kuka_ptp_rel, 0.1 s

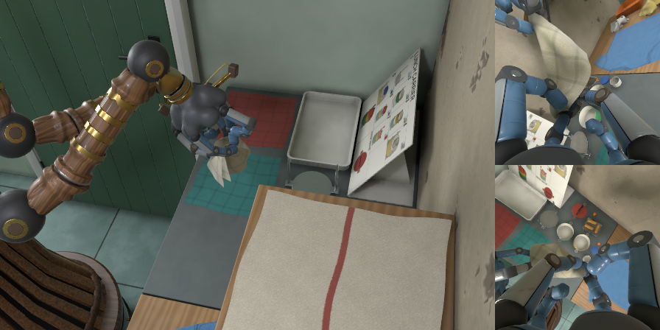R joints 0 40 -32 97 10 -101 141, 804 32 1257, 50 10 -86, -20 -95 -22, 0, tips 0 -2 173, 34 0 132, 1 15 178, -34 0 132. L joints -57 42 106 98 35 -95 -6, 749 121 1118, 67 -69 -25, -72 -70 0, 0, tips 0 6 177, 34 0 132, -1 -11 178, -34 0 132. Torso joints 621. Base. Camera 999 -806 2155, -13 65 -75, 99 13 -6

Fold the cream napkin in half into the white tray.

R: PTP_REL {A1 0.96, A2 -0.18, A3 -0.71, A4 0.02, A5 1.01, A6 0.47, A7 -0.91}
L: PTP_REL {A1 0.87, A2 -0.40, A3 -2.14, A4 1.07, A5 -1.90, A6 -1.78, A7 1.52}
L: GRIP(0.6)
